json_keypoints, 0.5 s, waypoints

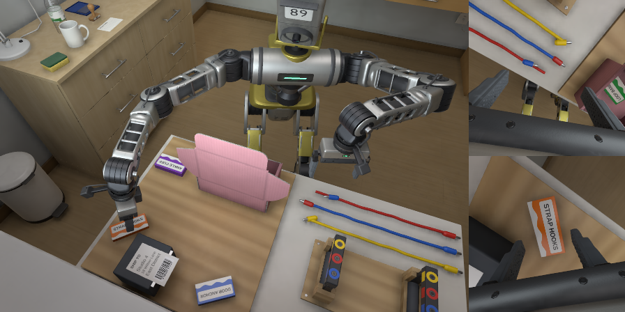R 559 -499 803, 9 -17 -98, -89 -46 0, 70. L 457 87 913, 0 0 -100, 0 -100 0, 110. Base. Camera 951 -162 1595, -62 -3 -78, -5 100 -1
{"right": {"points": [548.9, -478.1, 920.8, 599.3, -478.2, 802.9, 519.3, -519.7, 803.2]}, "left": {"points": [457.4, 86.9, 1033.1, 457.5, 21.9, 913.1, 457.4, 151.9, 913.1]}, "base": [0.0, 0.0, 0.000]}

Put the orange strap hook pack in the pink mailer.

{"right": {"points": [554.2, -488.4, 865.5, 604.5, -487.5, 747.7, 524.6, -528.9, 747.6]}}
